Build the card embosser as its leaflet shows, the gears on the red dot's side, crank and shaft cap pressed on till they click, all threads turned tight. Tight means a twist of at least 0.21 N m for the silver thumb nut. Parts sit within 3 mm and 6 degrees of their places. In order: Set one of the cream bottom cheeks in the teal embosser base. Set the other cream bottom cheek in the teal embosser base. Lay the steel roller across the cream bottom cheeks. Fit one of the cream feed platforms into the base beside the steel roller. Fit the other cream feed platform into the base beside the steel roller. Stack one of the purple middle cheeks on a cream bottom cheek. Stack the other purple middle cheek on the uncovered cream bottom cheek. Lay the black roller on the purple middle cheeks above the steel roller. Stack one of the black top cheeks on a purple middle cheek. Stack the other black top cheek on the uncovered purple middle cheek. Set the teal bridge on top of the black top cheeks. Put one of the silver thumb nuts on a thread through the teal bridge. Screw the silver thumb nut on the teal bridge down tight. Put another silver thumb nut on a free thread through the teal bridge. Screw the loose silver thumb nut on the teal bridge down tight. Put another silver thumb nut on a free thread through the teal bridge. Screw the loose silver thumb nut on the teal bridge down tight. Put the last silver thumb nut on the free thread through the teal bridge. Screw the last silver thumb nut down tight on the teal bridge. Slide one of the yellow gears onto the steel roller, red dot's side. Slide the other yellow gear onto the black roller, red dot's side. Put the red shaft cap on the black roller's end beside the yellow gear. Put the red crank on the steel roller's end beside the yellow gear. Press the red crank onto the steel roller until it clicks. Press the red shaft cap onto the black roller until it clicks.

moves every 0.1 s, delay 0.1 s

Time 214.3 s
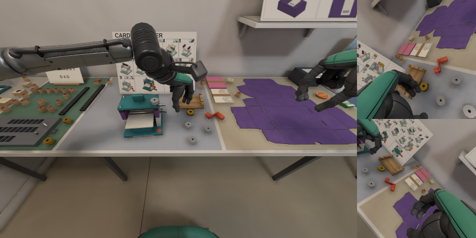C546 R578540305500600500476500597024t515527625i523566626m506567626r490541566l479539559e626527217 L502562331500600500446501416040t515481624i523425625m506426625r490460566l479461560e407517284 E500532

R506501499500502500500 L507512499500480500500e518496508
R505501499 L507512500500481500500
R505501500500502499500 L506512500500481501500
R505501500 L506513500500480501500
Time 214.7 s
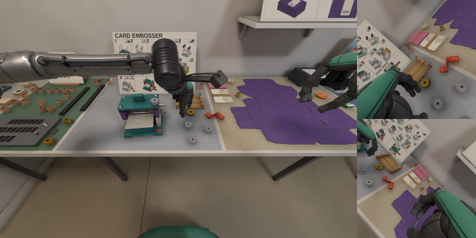C546 R580540305500600500478500598024t515527625i523566626m506567626r490541566l479539559e626527216 L505568331501600500472500404040t515481624i523425625m506426625r490460566l479461560e414516288 E500532

R504500499500501500500 L506512501500480500500
R504500499500501500500 L506511501500480500500
R503500499 L506511500499481500500e524500507
R503500500500501500500 L506510500499481501500
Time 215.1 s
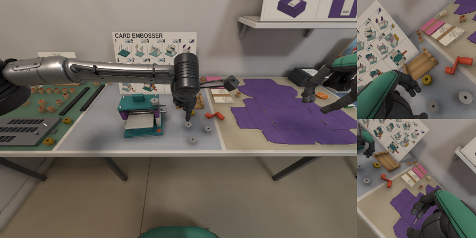C546 R582541305500600500480500598024t515527625i523566626m506567626r490541566l479539559e625527214 L507572331501600500496500400040t515481624i523425625m506426625r490460566l479461560e423517291 E500532

R502500500 L505509501500482501500
R502499500 L504506501500487500500
L502503500
hold
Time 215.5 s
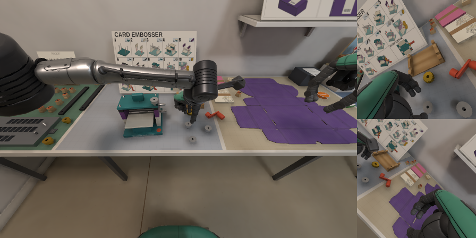C546 R583540305500600500481500598024t515527625i523566626m506567626r490541566l479539559e625527214 L509576331500600499524499403040t515481624i523425625m506426625r490460566l479461560e431518293 E500532

hold
L499511498
L499522498
L499528498
